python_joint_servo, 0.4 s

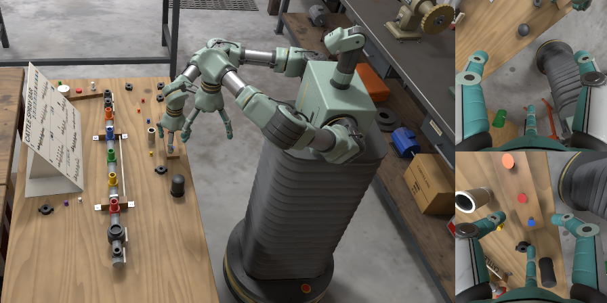R joints 89 17 -95 76 -122 102 69, 570 -69 948, 0 0 -100, -75 66 0, 81, tips 0 -55 146, 39 23 147, -39 23 147. L joints 127 27 -105 91 -95 114 -67, 481 128 1213, 0 0 -100, 0 -100 0, 142, tips 0 82 147, 71 -41 147, -71 -41 147. Torso joints 398. Base. Camera 648 1170 2154, -17 -69 -70, -99 11 13
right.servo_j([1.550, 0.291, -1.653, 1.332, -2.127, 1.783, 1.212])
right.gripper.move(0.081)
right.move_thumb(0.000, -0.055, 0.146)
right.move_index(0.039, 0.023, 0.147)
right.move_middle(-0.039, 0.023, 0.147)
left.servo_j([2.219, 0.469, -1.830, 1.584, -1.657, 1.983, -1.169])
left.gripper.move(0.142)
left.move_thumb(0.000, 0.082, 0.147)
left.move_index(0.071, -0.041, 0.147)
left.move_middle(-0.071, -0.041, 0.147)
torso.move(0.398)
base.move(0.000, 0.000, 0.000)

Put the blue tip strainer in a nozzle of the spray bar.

right.servo_j([1.533, 0.289, -1.655, 1.328, -2.137, 1.767, 1.220])
right.gripper.move(0.048)
right.move_thumb(0.000, -0.037, 0.146)
right.move_index(0.024, 0.014, 0.147)
right.move_middle(-0.024, 0.014, 0.147)
